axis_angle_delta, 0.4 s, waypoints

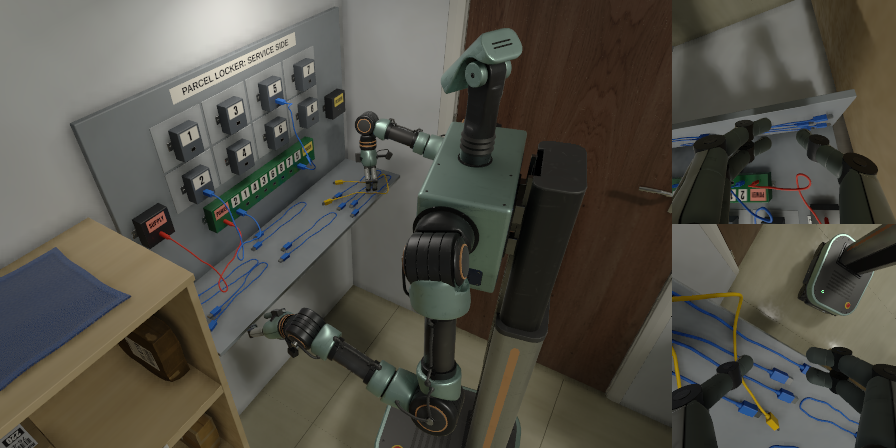R 437 -458 888, -11 21 -97, -42 88 23, 54, tips 0 -42 142, 12 29 131, -12 29 132. L 507 212 877, 74 -31 -59, 47 87 14, 26, tips 0 22 145, 12 -22 147, -12 -21 146. Base. Camera -24 870 1849, 32 -71 -62, -93 -38 -5

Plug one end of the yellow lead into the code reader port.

right position: 6.1 -3.4 -0.9; rotation: -0.15 -0.96 -0.22 7.6; gripper: 3.3; thumb: 0.0 1.6 -1.2; index: 0.0 -0.6 -0.1; middle: 0.0 -0.7 -0.1
left position: 0.0 0.0 0.0; rotation: -0.84 -0.49 -0.23 0.1; thumb: 0.0 0.0 0.0; index: 0.0 0.0 0.0; middle: 0.0 0.0 0.0
base: 0.0 0.0 0.0
